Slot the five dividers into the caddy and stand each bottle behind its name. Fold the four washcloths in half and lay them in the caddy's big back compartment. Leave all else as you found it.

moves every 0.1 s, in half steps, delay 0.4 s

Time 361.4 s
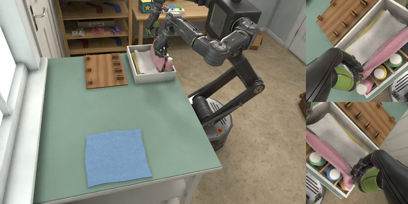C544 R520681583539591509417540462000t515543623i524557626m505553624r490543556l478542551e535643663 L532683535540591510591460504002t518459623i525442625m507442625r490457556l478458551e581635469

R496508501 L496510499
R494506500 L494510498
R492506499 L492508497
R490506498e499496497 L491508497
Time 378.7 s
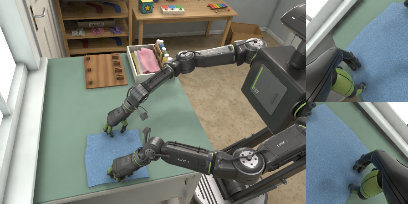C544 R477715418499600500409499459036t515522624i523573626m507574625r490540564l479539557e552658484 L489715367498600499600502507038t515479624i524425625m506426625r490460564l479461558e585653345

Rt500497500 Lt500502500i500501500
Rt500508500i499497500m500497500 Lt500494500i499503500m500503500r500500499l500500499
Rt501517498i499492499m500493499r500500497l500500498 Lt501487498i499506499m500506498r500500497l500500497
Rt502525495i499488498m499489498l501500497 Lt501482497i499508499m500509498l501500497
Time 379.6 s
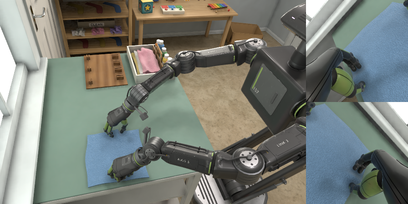C544 R477715418499600500409499459018t516535622i523568624m506568624r490540563l479539557e553658484 L489716367499600499600501507023t516469622i523432625m506431624r490460563l479461557e585653345

Rt499487503i501504501m501504502r499501504l500500504 Lt499505502r500499498l500499498
Rt499488503i501502501m501503502r500500504l500499504 Ll500500499
Rt499490502i501502501r500501503 Lt500505501i500499500m500499501r500500502l500500502
Rt500500501m500501501r500500502 Lr499499505l501502503
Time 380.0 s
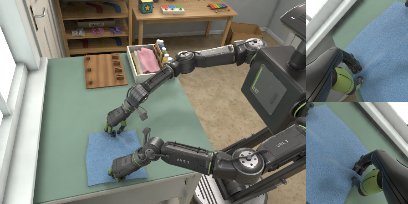C544 R477715418499600500409499459011t516539621i523565624m506564623r491540561l479540555e552658484 L489716367498600499600502507014t516464622i523436625m506435623r490460560l479460555e585653345

Rt500506499i499499499m500498499r500500499l500500499 Lt500505501i500499501l500501505
Rt501512497i499496498m499495498r500500497l500500498 Lt500499500r500500505l500500504
Rt501517495i499493498m499493497l501500497 Lt500493498i500503499m500503499r500500502l500499502
Rr500500497 Lt501486496i499506498m500506498r500500497l501499498
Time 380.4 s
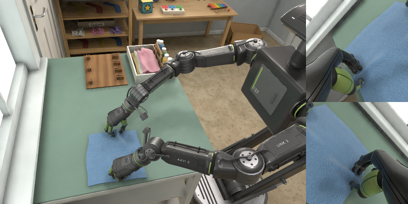C544 R477715418499600500409499459022t515529624i524566625m507566625r490540565l479539559e552658484 L489715367498600499600502507017t515467623i524435625m506435624r490460559l479460554e585653345

Rm500496499r500500497l501501497 Li499506498r500500497
Rt501513495i499492498m500493498 Lt502485495i499508498m500507498r500500497
Rr500500497l500500498 Lt501488496i499507498m500506498r500500497l500500498
Rt501514494i499491498m500491497r499500497l500500498 Lt502487495i499508497m500507497l500500498
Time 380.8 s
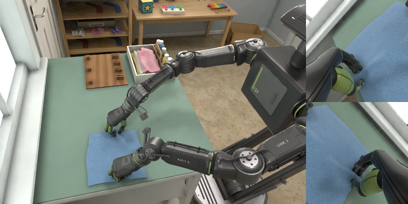C544 R477715418499600500409499459010t516538622i523563624m506562623r490540563l479539557e553658484 L489715367498600499600502507018t515468623i523435625m506435625r490459565l478461559e585653345

Rt501515493i499491497m500490496 Li499509497m499507497r500500497l500500498
Rt501516493i499490497r500501498l500501498 Lt502486494i499510497m499509497r500499497l500499498
Rt501517493i499489497m499490496 Lt502485493i499511497l500499498
Rl500501499 Lt502484493m500510496r500499498l500499498
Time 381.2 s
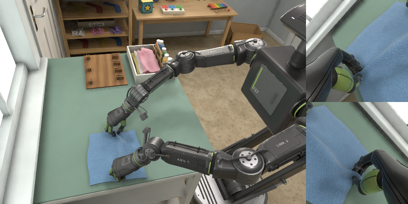C544 R477715418499600500409499459004t517543621i523561624m506561623r491540560l479540554e552658484 L489716368498600499600502507002t516457620i523440624m506440623r490459561l479460556e585653345

Rt501517492m499489496r499501499l500501499 Lt502483492i498511496r500499498l500499498
Rt501518492i498488496m500488496 Li498511496m500510496
Rr499501499l500501499 Lt502482492i498512496r499499499
Rm499488495r500502499
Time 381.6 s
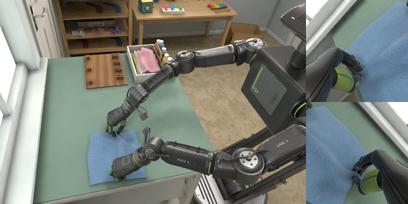C544 R477715418499600500409499459003t517543621i523561624m506561624r490541557l479540552e552658484 L489716367498600499600502507000t516456621i523441624m506441624r490459558l478459553e585653345

Rt501520491i498487496 Lm499511495
Lt502481492r500499500
Rm500488495
Rm500487494 Li497513495m499512495
Lt502481491
Rt502521490
Li498514495m498513494
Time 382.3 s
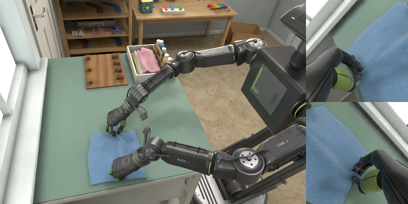C544 R477715418498600500409498459002t517543622i523560625m505560625r490543556l478542550e552658484 L489715367498600499600502507000t517456622i524441625m507441624r490457556l478458551e585653345

hold
Ri499487495
L504496501t502480491
R504498501
R504496501 L502494501
R504496501 L502492501
R504494501i497487495 L504492501m500512494
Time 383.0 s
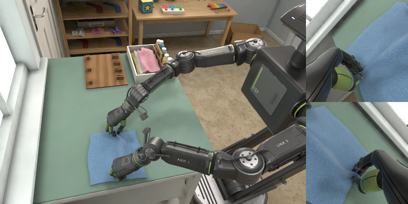C544 R477715418498600500409498459002t517543622i523560625m505560625r490543556l478542550e552658484 L489715367498600499600502507000t517456622i524441625m505442625r490457556l478458551e585653345

R502492501 L504492499
R502490501 L503490499i497515494
R502488501 L502486501
R502484501 L504484501
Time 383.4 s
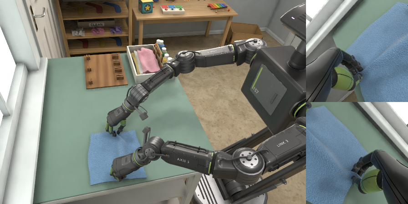C544 R477715418499600500409499459002t517543622i524560625m505560625r490543556l478542550e552658484 L488715367498600499600502507000t517455622i524441625m505442625r490457556l478458551e585653345

R504482501 L504482501
R504480501 L502480501
R502480501 L502480501
R502480501 L504480499
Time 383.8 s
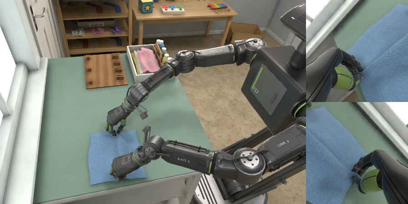C544 R477713418499600500409499459002t517543622i523560625m505559625r490543556l478542550e552657484 L489713367498600499600502507000t517455622i524441625m505442625r490457556l478458551e585652344

R502482501 L504482499
R502482501 L502482501
R504482501 L502482501
R504484501 L502484501
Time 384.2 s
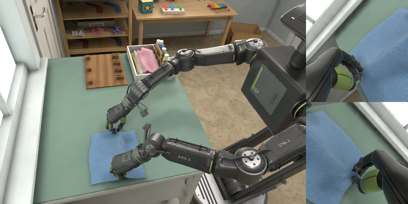C544 R477710418499600500409499459002t517543622i523560625m505559625r490543556l478542550e552656485 L489710367498600499600502507000t517455622i523441625m505442625r490457556l478458551e585651343

R502488501 L504488501
L504492501
R502496501
hold
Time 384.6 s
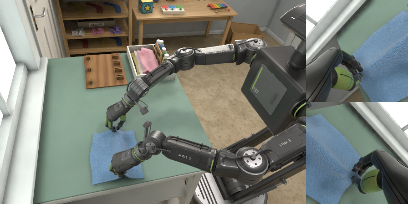C544 R477706418499600500409499459002t517543622i523560625m505559625r490543556l478542550e552654485 L489706367498600499600502507000t517455622i523441625m505442625r490457556l478458551e586649343

hold
R504494501 L502494501
R504490501 L502490501
R504482501 L504482501
R504476501 L506476502
R504470501 L506472500e499480497
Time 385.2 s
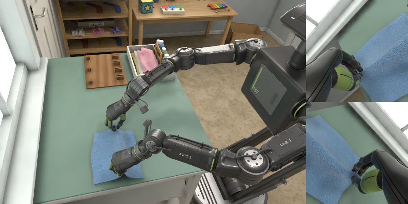C544 R477705418499600500409499459002t517543622i523560625m505559625r490543556l478542550e552654485 L489705367498600499600502507000t517455622i523441625m505442625r490457556l478458551e586648342

R504468501e496482499 L506468502e500480500
R504466501e498480499 L504464501
R502464501e499480497 L504464501
R504468499 L504468501
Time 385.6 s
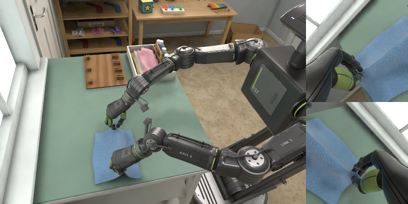C544 R477701418499600500409499459002t517543622i523560625m505559625r490543556l478542550e551652486 L489701368498600499600502507000t517455622i523441625m505442625r490457556l478458551e586646341

R504466499 L506468502
R506466500 L508464503
R508466503 L509464503
R511462504 L514464503
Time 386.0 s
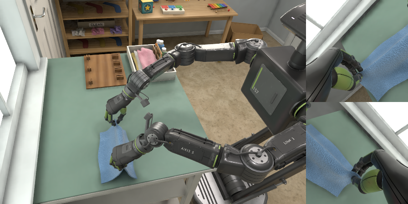C544 R477695418499600500409499459002t517543622i523560625m505559625r490543556l478542550e551648487 L489695368498600499600502507000t517455622i523441625m505442625r490457556l478458551e586643341

R516460504 L518462504
R519462505 L519460505501500498500
R521460506 L523462506
R523460506499500497500 L523460506
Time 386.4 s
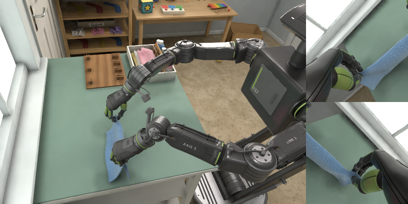C544 R478689418499600500409499459002t517543622i523560625m505559625r490543556l478542550e550645487 L490688368498600499600502507000t517455622i523441625m505442625r490457556l478458551e586640340

R523462506 L523460506501500498500
R526464505501500498500 L527464508
R530466507 L531468507e512480485
R537472509 L539474510e513480483
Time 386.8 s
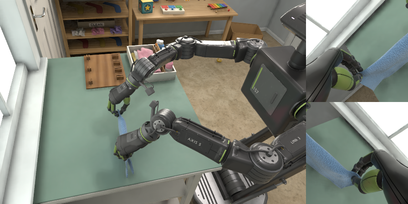C544 R482681419498600500409498459002t517543622i523560625m505559625r490543556l478542550e550642490 L494681369499600499600501507000t517456622i523441625m505442625r490457556l478458551e588636337

R545476512501500498500 L545478512501500498500
R550482514e504492529 L550484514
R553484513e507490534 L553484513
R555488514 L555486514
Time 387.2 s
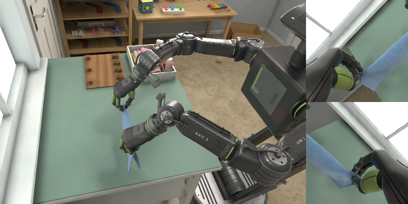C544 R487673420500600500409500459002t517543622i523560625m505559625r490543556l478542550e551639494 L499673370500600500600500506000t517456622i523441625m505442625r490457556l478458551e590632334

R555488514 L555486514501500498500
R555488514501500498500 L555488514
R555486514 L553488513
R555486514501500498500 L554488516501500498500
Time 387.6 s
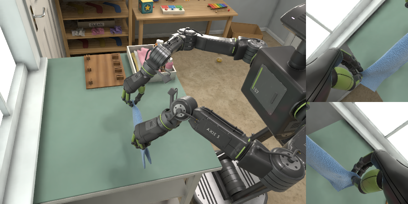C544 R497669423500600500409500459002t517543622i523560625m505559625r490543556l478542550e552637501 L509669373500600500600500506000t517456622i523441625m505442625r490457556l478458551e595629328

R553486511 L554486516
R549488512 L548486513
R543490511501500498500e505492515 L541488511501500498500
R530492507e504492512 L530492507
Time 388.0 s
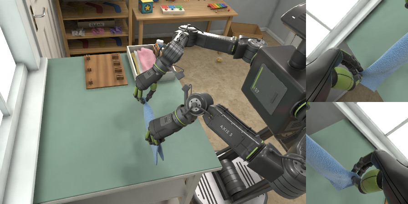C544 R509667426500600500409500460002t517543622i523560625m505559625r490543556l478542550e553637507 L521667376500600500600500507000t517456622i523441625m505442625r490457556l478458551e600628323

R518494504501500498500e502492505 L519496505
R509496503e502498501 Le503494499
hold
L502496501
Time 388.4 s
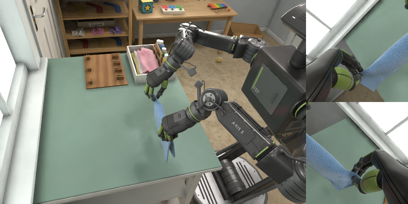C544 R519665428501600500409501460002t517543622i523560625m505559625r490543556l478542550e555636511 L531665378501600500600499507000t517456622i523441625m505442625r490457556l478458551e603627320

hold
hold
hold
hold
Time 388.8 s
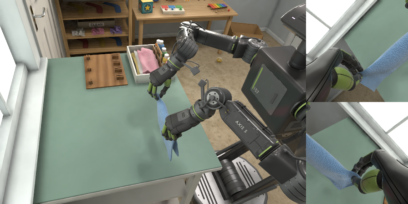C544 R521664429502600500408502460002t517543622i523560625m505559625r490543556l478542550e555635512 L533664379501600500600499507000t517456622i523441625m505442625r490457556l478458551e604626320

hold
hold
hold
hold
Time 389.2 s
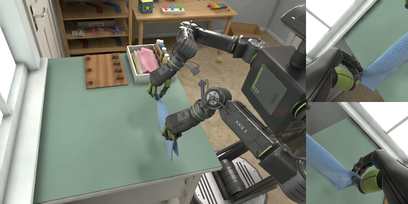C544 R521664429502600500409502460002t517543622i523560625m505559625r490543556l478542550e555635512 L533664379502600500600498507000t517456622i523441625m505442625r490457556l478458551e604626320

hold
hold
hold
hold
